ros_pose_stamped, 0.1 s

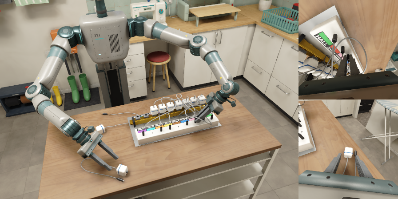R 824 -117 63, 42 57 -70, 80 -60 0, 57. L 691 398 79, -15 -56 -82, 97 -26 0, 11. Base. Camera 1502 -71 949, -77 18 -62, 27 96 -5
right_pose: {position: {x: 0.8237, y: -0.1167, z: 0.0631}, orientation: {x: -0.824, y: -0.414, z: -0.345, w: 0.175}}
right_gripper: {position: 0.0571}
left_pose: {position: {x: 0.6908, y: 0.3982, z: 0.0787}, orientation: {x: 0.755, y: 0.581, z: -0.240, w: 0.183}}
left_gripper: {position: 0.0110}
base: {forward: 0.0000, left: 0.0000, turn_left: 0.000}

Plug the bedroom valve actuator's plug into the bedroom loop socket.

right_pose: {position: {x: 0.8241, y: -0.1166, z: 0.0626}, orientation: {x: -0.824, y: -0.414, z: -0.344, w: 0.175}}
left_pose: {position: {x: 0.6874, y: 0.3992, z: 0.0609}, orientation: {x: 0.759, y: 0.583, z: -0.235, w: 0.170}}
left_gripper: {position: 0.0000}
